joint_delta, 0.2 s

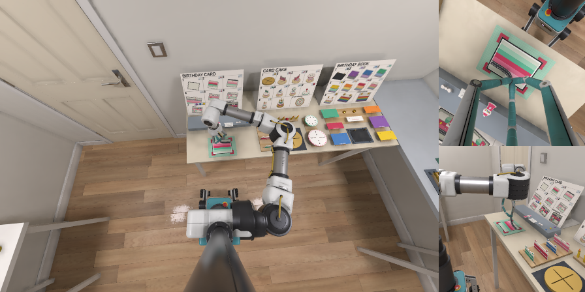R joints 91 21 -86 92 -97 100 155, 509 -6 68, 1 -14 -99, -9 99 -14, 1, tips 0 -8 199, 6 4 199, -5 3 200. Torso joints 286. Base. Camera 112 -6 985, 36 0 -93, -2 -100 0

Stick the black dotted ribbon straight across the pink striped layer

R486480490486486487507499t500503499i497498499m504497498 B500500500
